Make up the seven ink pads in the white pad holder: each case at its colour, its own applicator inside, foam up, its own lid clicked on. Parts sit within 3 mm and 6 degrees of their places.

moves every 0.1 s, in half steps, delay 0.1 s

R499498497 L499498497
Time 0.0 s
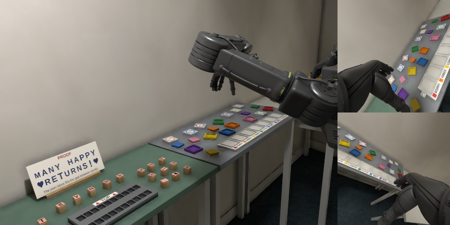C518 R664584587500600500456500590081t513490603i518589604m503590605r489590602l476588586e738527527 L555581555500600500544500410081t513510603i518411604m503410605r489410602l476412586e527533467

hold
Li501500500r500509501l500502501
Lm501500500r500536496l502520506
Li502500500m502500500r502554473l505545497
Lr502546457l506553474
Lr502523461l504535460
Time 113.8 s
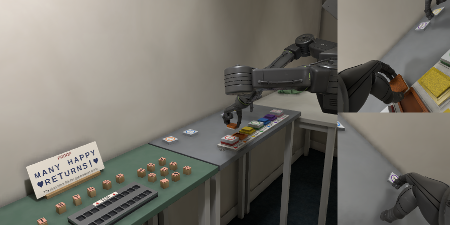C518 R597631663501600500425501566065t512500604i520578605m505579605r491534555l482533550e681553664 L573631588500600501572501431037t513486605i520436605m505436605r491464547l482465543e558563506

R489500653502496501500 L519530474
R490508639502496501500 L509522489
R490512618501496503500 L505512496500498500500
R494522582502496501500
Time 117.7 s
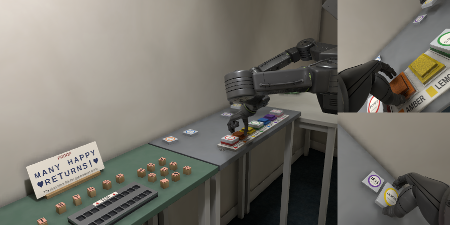C518 R593631674500600501423500563049t512509605i520570605m505571605r492534549l482533544e681556664 L575635585500600500574500432058t512496605i520425606m505425605r491465550l482467545e558566505

R493496364r500501499l500501499 L433468504500506500500r500501504l500500502
R493498364500502500500e456496483 L396478506500508500500r500501504l501500501
R493500364e451494480 L371488507500508500500l501500501
R493500364e443496475 L354492508502508501500r500500502l500500501
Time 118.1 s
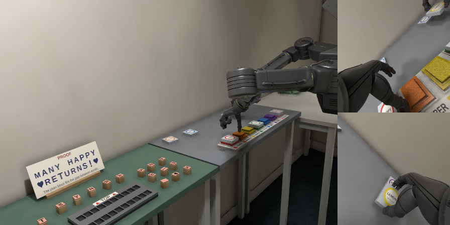C518 R592631653500600501423499564049t512509605i520570605m505571605r492535548l482534543e675555662 L562632585501600500571499430065t512500605i520422606m505422605r491466554l482467547e559562500

R493500364498502499500r500501499l500501499e436504470 L347496508502508501500l500500501
R493500364e432504465 L345496507502510501500l500500501
R493498364e428508460 L344496508501510503500l500500501
R493498364500502500500e423504453 L344498508501510503500l500500501
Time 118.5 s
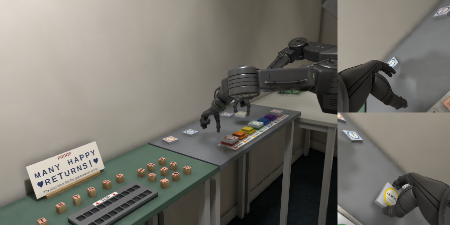C518 R591631632500600501424500565049t512509605i520570605m505571605r492535547l482535542e665555657 L538632587501600500568499426065t512500605i520422606m505422605r491466555l482467548e559561498

R495498365e418484439 L344496508501508503500l500500501
R495500368500502500500e416484431 L346496509501508503500l501500501
R496500371e417476422 L349498509501508503500
R497504388500502500500e428476424 L363504509502510504500
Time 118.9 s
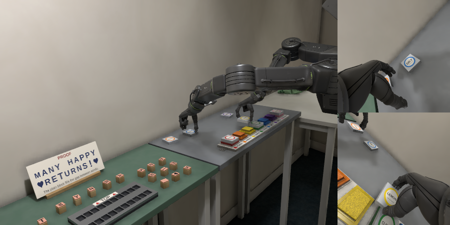C518 R589631611500600501425500566048t512509605i520570605m505571605r492535547l482535542e652553647 L514632588501600499564499423065t512500605i520422606m505422605r491466555l482467549e558561506

R498510408e439488432 L385512508502510504500l500500501
R499516440499502502500e458502451 L419522507503508502500
R500520467 L452528504502506501500
R502516487497502501500 L477524502
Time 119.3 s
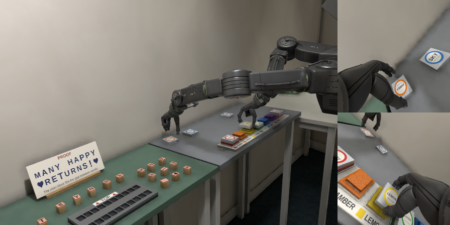C518 R589633600500600501425499566048t512509605i520570605m505571605r492535547l482535542e644552638 L498634589501600500560500420065t512500605i520422606m505422605r492466555l482467550e558568515

L494514501499504502500
L500506500
R504500501500500500500
hold
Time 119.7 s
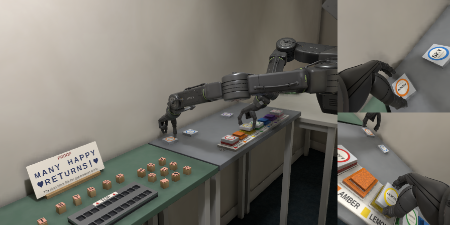C518 R589634599500600500426500567048t512509605i520570605m505571605r492535547l482535542e644553638 L497636589500600500559500419065t512500605i520422606m505422605r492466555l482467550e558570517

hold
R503498499
hold
L504496501
L506496502
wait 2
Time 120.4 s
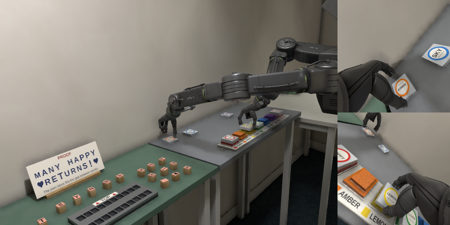C518 R589634599500600500426500567048t512509605i520570605m505571605r492535547l482535542e644553638 L497636589500600500559500419065t512500605i520422606m505422605r492466555l482467550e558570517

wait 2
R503502502500502500500 L503506499
R502506504 L504516498
R502512504500504500500 L504528501
R502516501 L504536501t500499500i500501500m500503500
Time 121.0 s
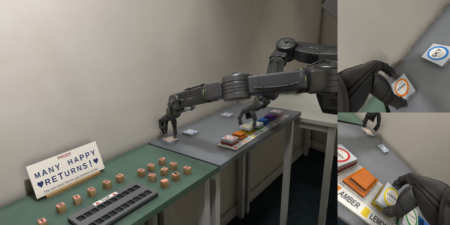C518 R589635599500600500426500567048t512509605i520570605m505571605r492535547l482535542e644554638 L497638589500600500559500419065t512500605i520422606m505422605r492466555l482467550e558571517

R503522499 L504532501t500497500i500503500m500505500
R503524499t504544483r500501500 L504526498500498500500
R506526499 L504514498t500497500i500503500m500505500
R506530499500502500500 Lt500497500i500503500m500505500
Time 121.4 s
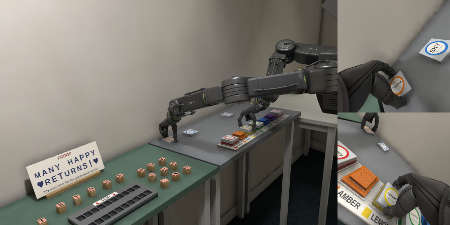C518 R589637599500600500427500568048t512510605i520570605m505571605r492536547l482535542e643556638 L497643589500600500559500419059t513497605i520425606m505427605r492466555l482467550e558574519

R504530501 Lt500497500i500503500m500505500
Lt500497500i500503500m500505500
Lt500502500i500503500m500500499
Li500503500
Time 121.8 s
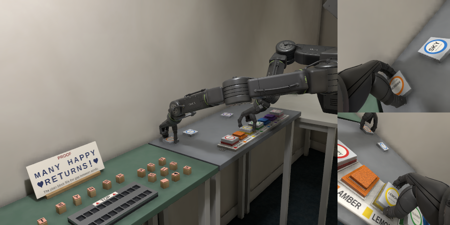C518 R589638599499600501428499569048t511509604i520570605m505570604r492536547l482535542e643557637 L497643589500600500560500420054t513496605i520428606m505431605r492466555l482467550e558574519

Li500504500m500499500
R506522499 Li500504500
Lt500501500i500504500
Li500500499
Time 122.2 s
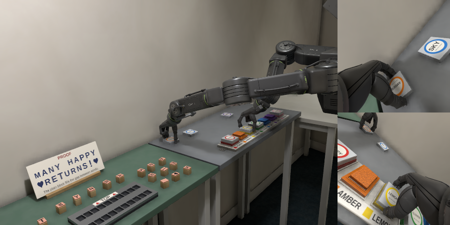C518 R589639599499600501428499569048t511509604i520570605m505570604r492536547l482535542e643557637 L497643589500600500560500420055t512498605i520432606m505430605r492466555l482467550e558574519

L501500503t501483500i499507499m500508499r500500499l500500499
L499500502t502465495i499515497m499516496r500500498l500500498
Lt503454488i498522495m499521493l501500498
Lt503457489i498523495r500500497l501500498
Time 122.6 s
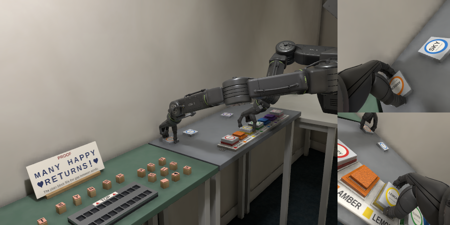C518 R589639599499600501428499569048t511509604i520570605m505570604r492536547l482535542e643557637 L497644589500600500560500420049t512494605i520432605m505432605r492466554l482467549e559575520

Lt504457487i498526494m500522493l501499498
Lr500500498
Lr500500498l500500498
Lt504456487r500500498l500500498
R506514499t502525496i499488499m500489499
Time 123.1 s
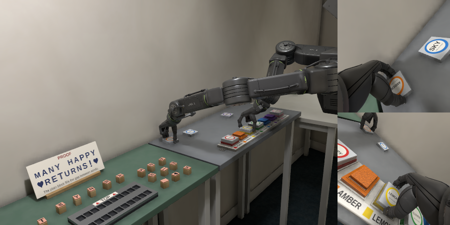C518 R589639599499600501428499569048t511509604i520570605m505570604r492536547l482535542e643557637 L497644589500600500560500420048t512494605i520434605m506433605r492466551l482466546e559575520

R506502499t501500500i500499500m500499500 Lr500500498l500500498
R506498499t500499500i500501500m500501500
R504496501t500498500i500501500m500501500e499490497 L502498501
Rt500499500i500502500m500502500e499490497 L504490501
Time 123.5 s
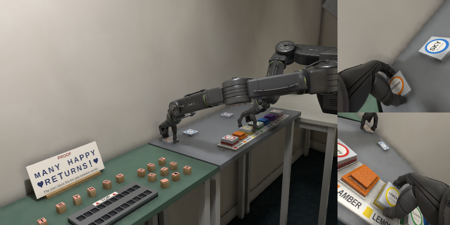C518 R589639599500600500428500569053t511506604i520571605m505572604r492536547l482535542e643557637 L497644589500600500560500420048t512495605i520434605m506433605r492467549l482466544e559574519

Rt500499500i500503500m500502500 L506478499i497524494r500499499l500499499
Rt501491499i500508500m500508500r500498502l500499503 L514460500
R503496499t501492500i500508500m500509501r500499503l500499502 L530444498500498500500
R503488499t501495500i500505500m500506501r500498506l501498505 L557436497500496500500
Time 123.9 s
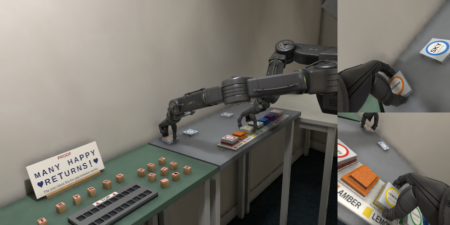C518 R589638599500600500428500569062t511502604i520577605m505577604r492535548l481535544e643556637 L497640589500600500560500420048t512495605i519434605m506433605r492466548l482466543e558571517

R502472501t501500501i499500500m500501501r500500504l500499502e504478501 L590440494500494500500e497428438
R500462519500498500500i500498500m500497500r500500502l501498503e513464509 L619454489500492500500t505456487r500499499
R496460550r500500502l501499502e529460526 L641472489500490500500
R492468586500496500500t500501500l501499502e544468543 L654486488500490500500
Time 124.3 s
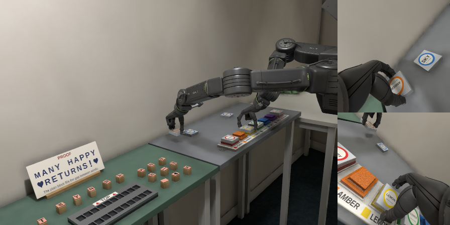C518 R589634600500600500427500569067t512499604i520578605m505579605r492535552l482533547e645551638 L510632588500600500562500422048t512494605i519434605m506433605r492465547l482466543e558560507

R487480616500496500500t500501500e556484558 L659494491501492498500
R485490633500494500500r500500502l500500501e569518574 L659496491501492498500
R484496642502494501500e573530574 L659498491501492498500
R483500647502492501500 L658498488501492498500
